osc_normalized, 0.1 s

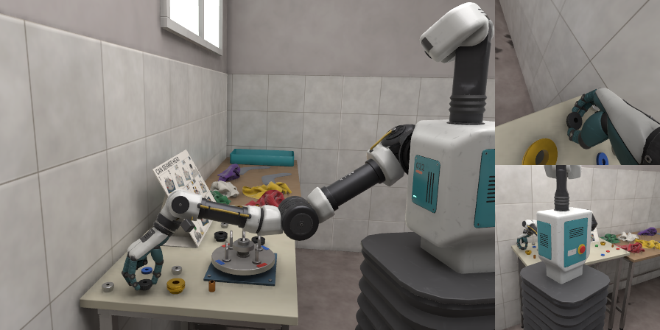R 691 -222 881, 0 0 -100, 93 37 0, 29, tips 15 25 124, 24 69 125, 6 69 125, -10 41 57, -21 40 52. Base. Camera 570 702 1379, -15 -97 -20, -99 15 2

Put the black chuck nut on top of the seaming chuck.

[-0.062, -0.031, 0.084, 0.006, 0.004, 0.049, 0.70, 0.000, 0.000, 0.000, 0.000, 0.000, 0.000, 0.000, 0.000, 0.000, 0.000, 0.000, 0.000, 0.000, 0.000, 0.000, 0.000, 0.000, 0.000]
